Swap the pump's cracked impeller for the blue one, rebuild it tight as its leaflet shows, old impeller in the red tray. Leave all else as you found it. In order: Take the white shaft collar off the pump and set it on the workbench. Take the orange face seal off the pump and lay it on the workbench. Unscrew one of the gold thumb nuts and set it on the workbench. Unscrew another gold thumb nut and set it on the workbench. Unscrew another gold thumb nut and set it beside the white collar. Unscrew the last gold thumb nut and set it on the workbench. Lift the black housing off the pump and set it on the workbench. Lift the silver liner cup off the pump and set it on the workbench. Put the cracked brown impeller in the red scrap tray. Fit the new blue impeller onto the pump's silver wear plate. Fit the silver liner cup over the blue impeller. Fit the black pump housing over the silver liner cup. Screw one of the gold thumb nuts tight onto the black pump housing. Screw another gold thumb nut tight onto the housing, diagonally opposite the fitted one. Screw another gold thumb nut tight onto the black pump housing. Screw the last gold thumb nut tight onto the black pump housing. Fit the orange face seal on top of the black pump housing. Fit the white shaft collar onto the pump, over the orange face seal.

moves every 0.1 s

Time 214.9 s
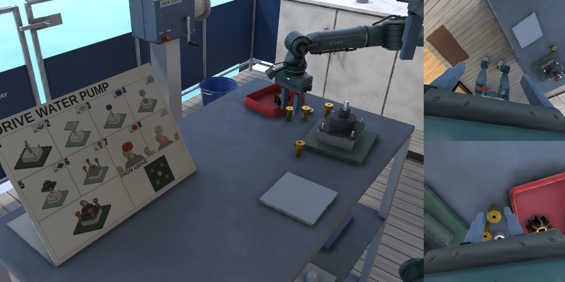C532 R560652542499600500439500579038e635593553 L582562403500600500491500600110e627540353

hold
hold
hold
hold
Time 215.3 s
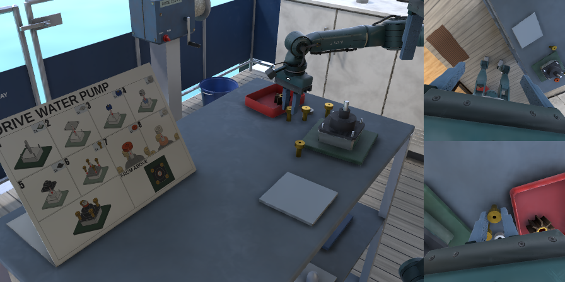C532 R560652542499600500439500579026e635593553 L582562403500600500491500600110e627540353

hold
R500486500500487500500
R501472499500472500500
R502464495500459500500
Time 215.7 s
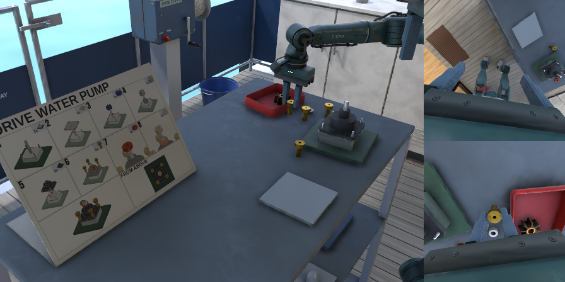C532 R561644541499600500419499559026e636591554 L582562403500600500491500600110e627540353

R504463491500450499500
R507466485500446499500e501486503
R510470480500445499500e501487503
R513475475500445499500
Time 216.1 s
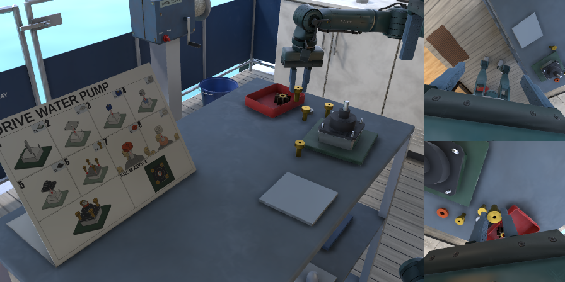C532 R564630534499600500402499482026e636585555 L582562403500600500491500600110e627540353

R514481470499445499500
R515487468499444500500
R516492467500445499500
R517495466500445499500
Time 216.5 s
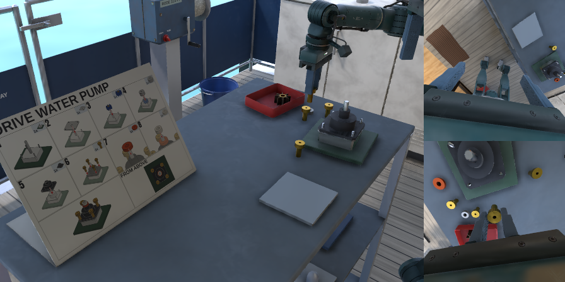C532 R571624520499600500447499415026e637584556 L582562403500600500491500600110e627540354

R517499466500445499500
R516505467500445500500
R514510472500449499500
R509515483500465499500
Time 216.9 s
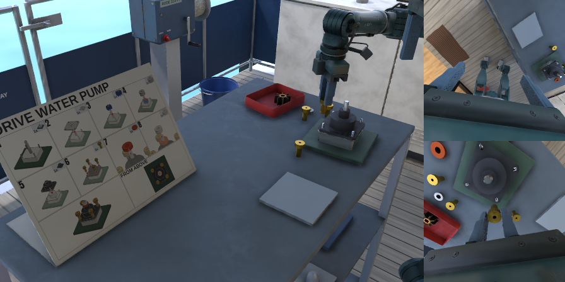C532 R578627507499600500522500402026e635585555 L582562403500600500491500600110e627540354

R503517494500484500500
R500511499500495500500
R500503500
hold
hold
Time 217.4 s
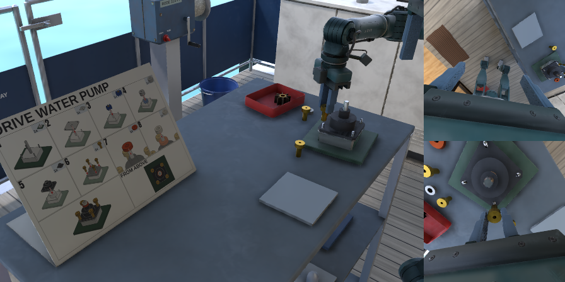C532 R578631506499600500530500405026e635587555 L582562403500600500491500600110e627540354

R500500501499500500500
R501502501498500501500
R502503501
R502504500
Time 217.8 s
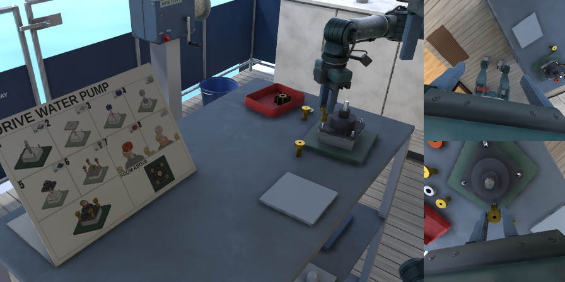C532 R578632507498600498530499405026e637587555 L582562403500600500491500600110e627540354

R501504499
R500504500
R499504500
R500505500
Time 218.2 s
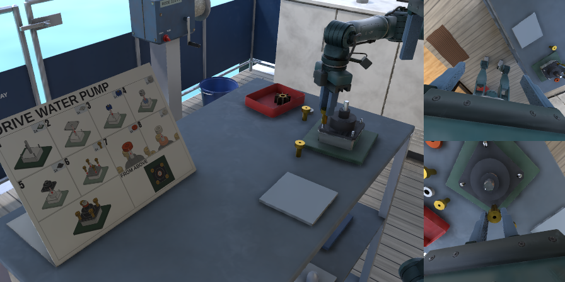C532 R578634507498600498530499405026e637588555 L582562403500600500491500600110e627540354

R500505499
R500504500
R500504500
R500505500
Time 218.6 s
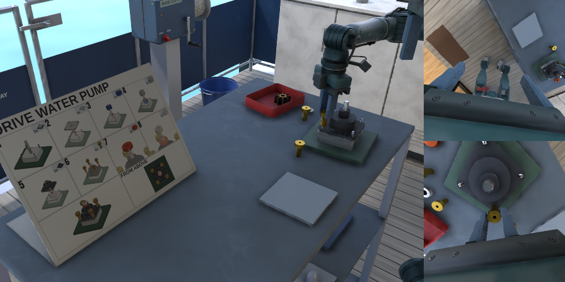C532 R578636507498600498530499405026e637588555 L582562403500600500491499600110e627540354

R500505500
R501505500
R500500500
hold
